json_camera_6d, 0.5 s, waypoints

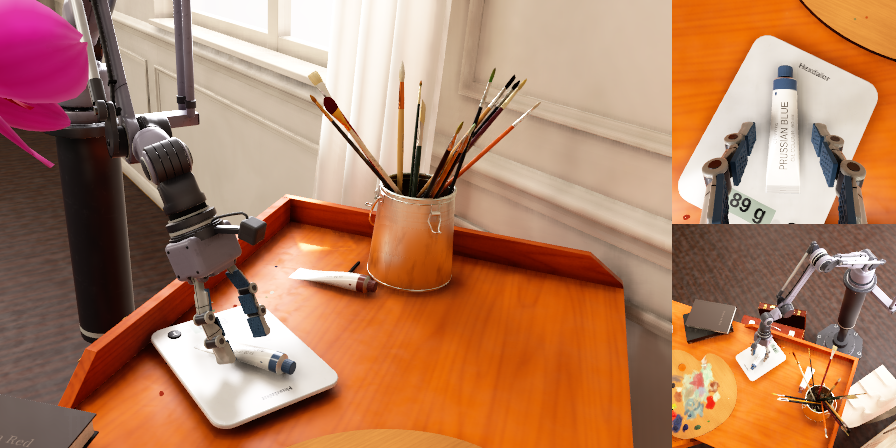R -120 143 818, 35 92 16, -49 33 -81, 60. Camera 516, 5 -91 -41
{"arm": {"position": [-0.120, 0.143, 0.818], "rotation": [0.795, -0.207, -0.570, -0.492, 0.328, -0.806], "gripper": 0.060}}

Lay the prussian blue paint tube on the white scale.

{"arm": {"position": [-0.149, 0.067, 0.804], "rotation": [0.795, -0.207, -0.570, -0.492, 0.328, -0.806], "gripper": 0.060}}
